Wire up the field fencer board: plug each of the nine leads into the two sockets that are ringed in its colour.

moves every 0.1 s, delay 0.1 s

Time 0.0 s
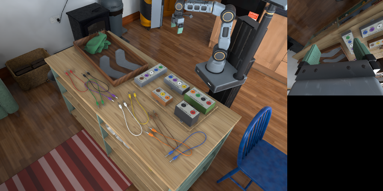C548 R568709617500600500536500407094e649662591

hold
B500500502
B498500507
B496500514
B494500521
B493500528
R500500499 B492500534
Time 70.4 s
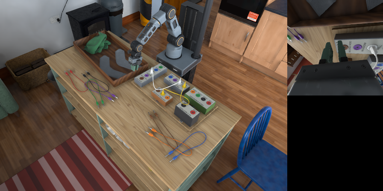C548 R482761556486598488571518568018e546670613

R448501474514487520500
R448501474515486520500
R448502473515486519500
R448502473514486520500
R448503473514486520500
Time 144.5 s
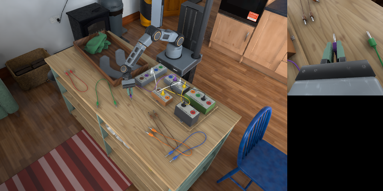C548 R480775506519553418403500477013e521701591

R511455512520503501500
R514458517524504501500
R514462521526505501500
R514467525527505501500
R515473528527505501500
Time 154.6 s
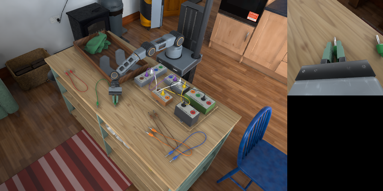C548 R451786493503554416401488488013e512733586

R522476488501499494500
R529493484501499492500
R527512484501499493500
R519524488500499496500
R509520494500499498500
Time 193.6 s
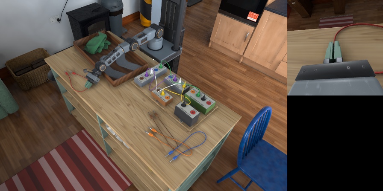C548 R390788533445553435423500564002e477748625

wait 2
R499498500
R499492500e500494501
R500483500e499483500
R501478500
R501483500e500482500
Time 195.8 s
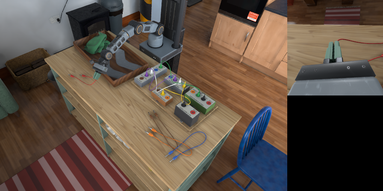C548 R414762531459565436416501555002e488707626

R545491492502490498500
R545493491502490498500
R545493491502489498500
R545494491501489498500
R545495491501489498500
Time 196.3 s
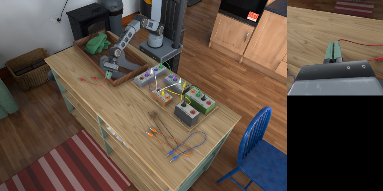C548 R439757527474569432408503539002e497696627

R545496488500488498500
R544499486500488498500
R543503484500488499500
R542506481499488499500
R542508479498488499500
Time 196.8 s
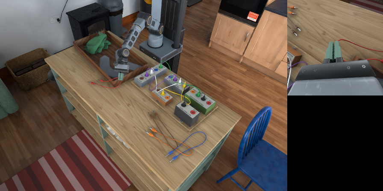C548 R463756520490570429402505518002e505692626

R541509479498488499500
R540509479498488499500
R539510478498489499500
R537511476497490500500
R536513474496490500500
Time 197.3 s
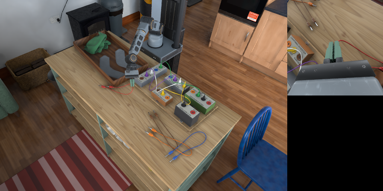C548 R485761509508567427400507496002e510698620

R534515473495491500500
R532516472495492500500
R531516471495493501500
R530516470494493501500
R528515472493494501500
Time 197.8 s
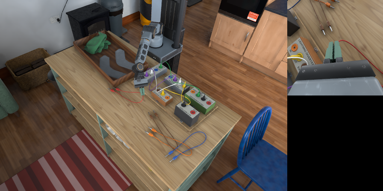C548 R503769494519562424402505479002e515712610

R525514476493495501500
R519510482494497501500
R512506488496498501500
R505502493497499500500
R502501497
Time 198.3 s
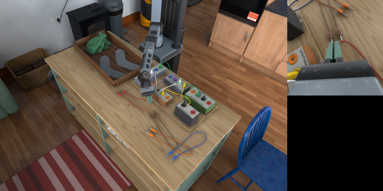C548 R515775482524554419404500471002e519730604

hold
hold
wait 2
R499501501
R496511503500497500500
R494520506500494500500
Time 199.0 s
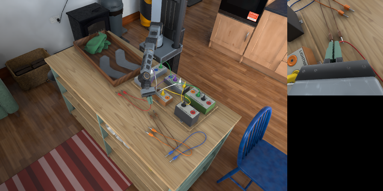C548 R516776482525553419404500471002e519731604

R494520506500494500500
R496513505500495500528
R499507503
hold
hold
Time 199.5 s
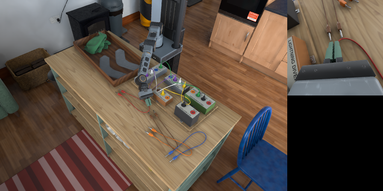C548 R514784484532553421407500463002e516737604

hold
hold
hold
hold
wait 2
R500477501500500501504
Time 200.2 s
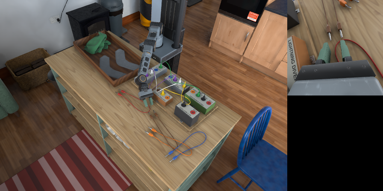C548 R514784484532553421407500463030e516737604

R500454503
R498447507500497506500
R495457511501494513500
R490471516501489523500
R487483521500484531500
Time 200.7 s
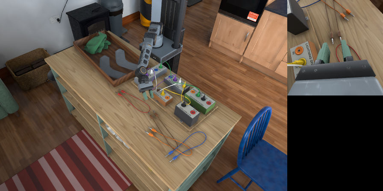C548 R513765487530556423409491459034e517720607

R484491522501481535500
R484492521501480535500
R484491521501479535500
R483490522502477535500
R483490521503477533500
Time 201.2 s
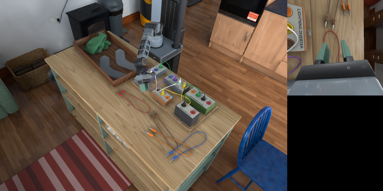C548 R505758498515571431450445433034e517704613

R482489520503476533500
R482487520504475533500
R482485520505475533500
R482486519506475532500
R482487518506474532500
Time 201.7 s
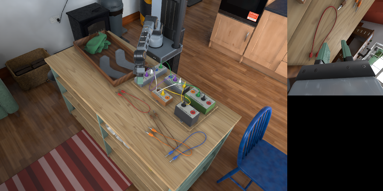C548 R495751509497579439522441423034e517694620

R482490517507474530500
R482492517508473531500
R482493517509473531500
R483492517510473531500
R483490516511473530500
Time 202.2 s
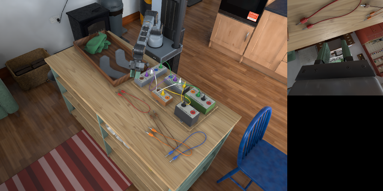C548 R485746519480580444581482445034e518687627

R483489515512473530500
R483489515513474530500
R484488515514473530500
R484487514514474529500
R484486514515474529500
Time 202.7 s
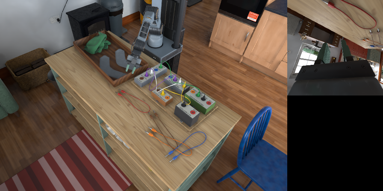C548 R476740527463577447592540494034e519681633

R485486513516474529500
R486486513516475529500
R486484512517475529500
R487483512518476529500
R488484512519476529500
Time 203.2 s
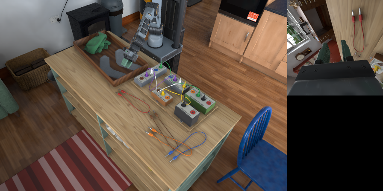C548 R468732534449568447548573548034e519677639

R488483512520477529500
R488482511520478529500
R489482510521478530500
R490482510522478530500
R491481510522479529500
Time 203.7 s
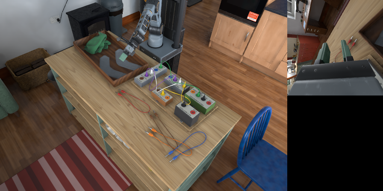C548 R462723540438557446481556581034e520673645

R491480510522480529500
R492482510521482528500
R495490506513489517500
R499496502505496506500
hold
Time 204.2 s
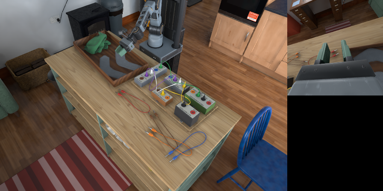C548 R458714545432546443438505578034e521670650

hold
hold
B499500496
B496500488
R500500500 B493500479
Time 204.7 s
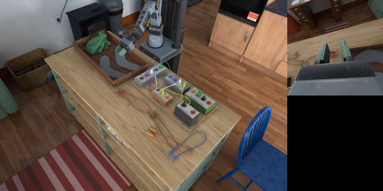C548 R457714546431546444438504579034e521670651

R499500501 B490500471
B487500463
B485501455
B483501448
R499500501 B481501443
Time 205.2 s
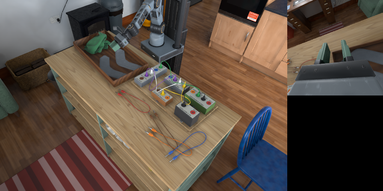C548 R444714563425546453449505586034e521670657

B478501438
R500499501500501501500 B476502432
B475502426
R500500500500500500500 B474502424
B473502422
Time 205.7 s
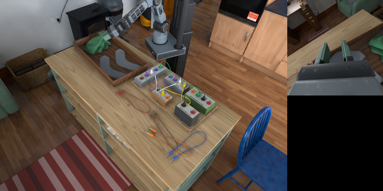C548 R424714599415545474473504596034e523670671

B472502419
B472502418
B471502418
R500500500 B471502417
B472503417
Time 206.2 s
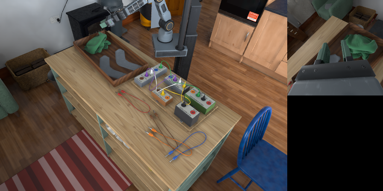C548 R415714648411546501503504600034e531670686

B473503419
B473502424
B475502430
B476502431
B478502435
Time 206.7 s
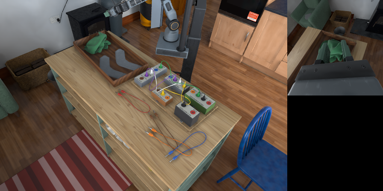C548 R420714695415546527532504595034e542670698

B480502443
B482501450
B485501457
R500500499 B487501463
B490501470
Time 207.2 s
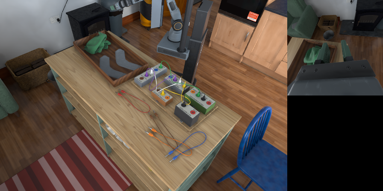C548 R431714725422546543550504586034e552670705

R500500499 B493501478
B496501486
R499500499 B498501494
B495501498
B487501500
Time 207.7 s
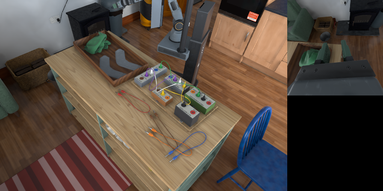C548 R436714733425546547555504583034e556670706

B476501501
B467501503
B459500506
B451500506
B444500506
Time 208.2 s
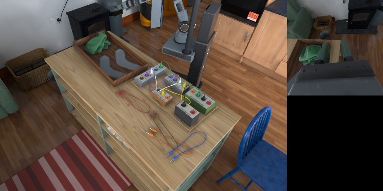C548 R450714727425546548556504583034e568670700

B439500505
B435499505
B433499505
B430499503
B431499502
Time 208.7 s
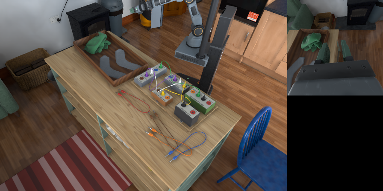C548 R480714709425546548555504583034e597670683

B433499502
B435499502
B440499501
B444499500
B452499499
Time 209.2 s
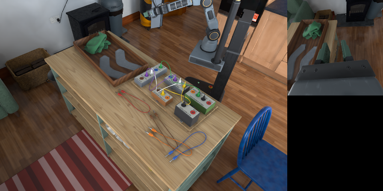C548 R510714691425546547555504584034e628670666

B460499499
B469499498
B478499498
B487499497
B495499499
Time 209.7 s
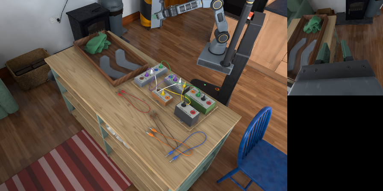C548 R526714682424545547555504584034e646670656

B497499505
B495499514
B492499524
B489499532
R500500499 B486499540
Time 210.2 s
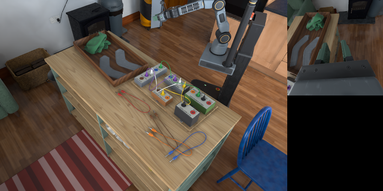C548 R527714673422546543551504586034e648670653

R501500498500499500500 B484499546
B481498552
R500500500 B479498558
R500499499 B477498563
B475498567
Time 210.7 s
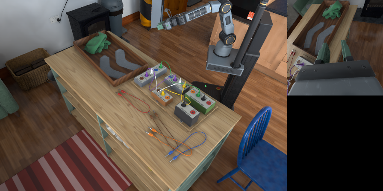C548 R535714635415546526532504595034e657670641

R500500500 B473498573
B473497576
B472497579
B471497579
B470497580
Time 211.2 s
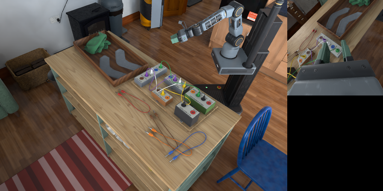C548 R559714585411546501503504600034e673670626

R501499500 B471497582
B472497580
B472497578
B473497574
B474497570
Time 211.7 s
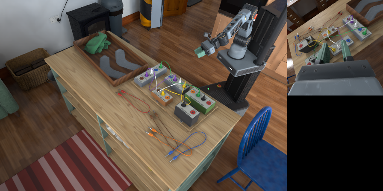C548 R600714542415546473472504596034e696670616

B476498564
R499500501 B479498557
B480498554
B482498550
B485498542
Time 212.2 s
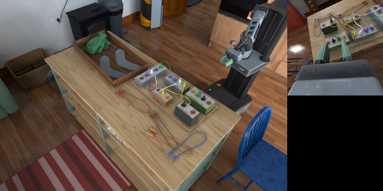C548 R639714518424546454450504586034e716670614

B488499533
R498501500 B490499526
R499500501 B493499519
B496499513
R498500500 B500499506
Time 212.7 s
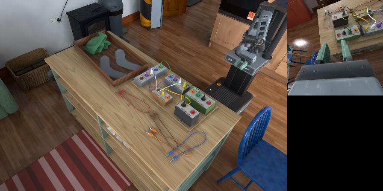C548 R658714512429546446441504581034e726670614

B506499503
R499501500 B514499503
B522499506
B530499509
B538500512
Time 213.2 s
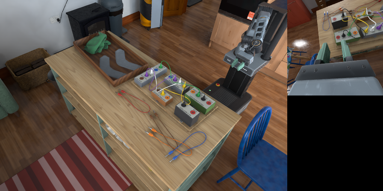C548 R651714509429546447442504582034e722670612

B546500512
B551501511
R500500500500501500500 B557501510
B562502509
B565502508
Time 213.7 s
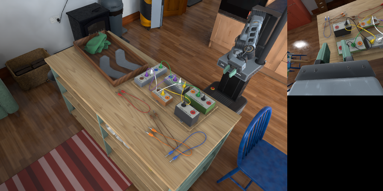C548 R632714491429546447442504581034e703670595

B569502506
B570502504
B571502503
B571502502
B570502501
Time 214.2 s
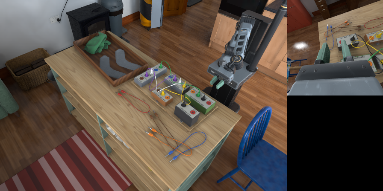C548 R605714465429546446441504581034e675670571

B567502499
B565502498
B560501497
B555501496
B550501497
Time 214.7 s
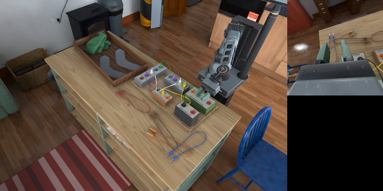C548 R579714442430546446441504580034e648670547

B543501498
B536501498
B528501498
B519501498
B511501498
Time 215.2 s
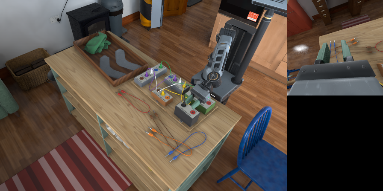C548 R564714428430546446441504580034e632670533

hold
hold
hold
hold
hold
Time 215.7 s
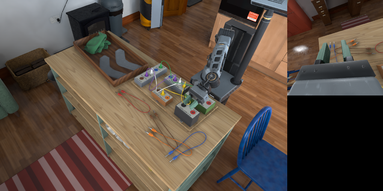C548 R562714428429546446441504581034e629670531

hold
hold
hold
hold
hold
R494519489 B500500500
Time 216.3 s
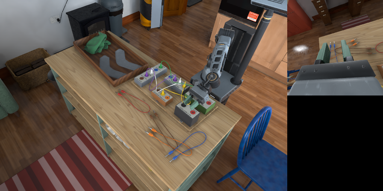C548 R563714428429546446441504581034e629670531

R488538478501500500500
R484549471502500499500
R485546473502500500500
R486545474501500500500
R485545473501500500500
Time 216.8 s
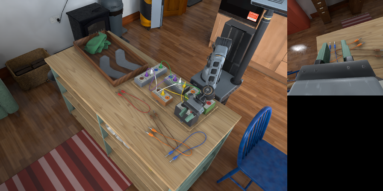C548 R557732417430547447441503581034e623679517

R485546473501500500500
R485546474502500500500
R485545474
R486545474501500500500
R489542479
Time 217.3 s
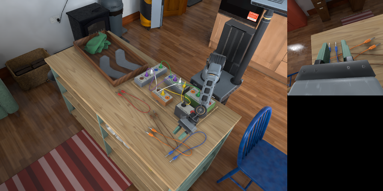C548 R549757403430549449441501581034e616699500

R492537486501500500500
R494526492
R497515495
R499506498
R500503500
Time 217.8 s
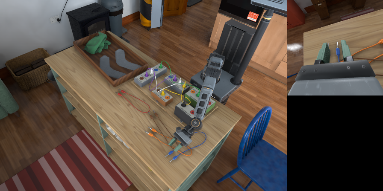C548 R545774396430550449442500581034e612716493

hold
hold
hold
hold
R500514501500501499500
R501527502500502499500
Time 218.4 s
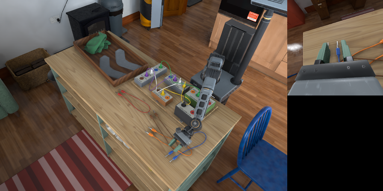C548 R545774396430550449441500581034e612717492

R501528501
R500520500
R500514500
R500511500
R500505500
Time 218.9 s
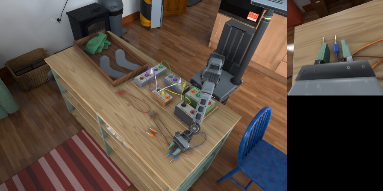C548 R545786396429550451443500582034e612724491

hold
hold
R500501500500500500466
hold
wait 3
R500501500
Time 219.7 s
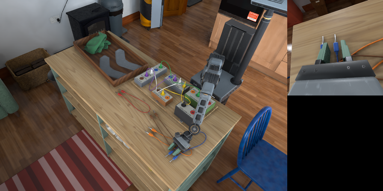C548 R545787396429550451443500582028e611724490

hold
hold
hold
hold
R501477501498500501500
R503454503497500501500
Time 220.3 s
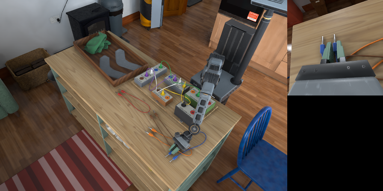C548 R545787396429550451443500582013e611724490

R509444510499499502500
R515449517501498502500
R521454523503498503500
R524456526504497504500
R521456523502496506500
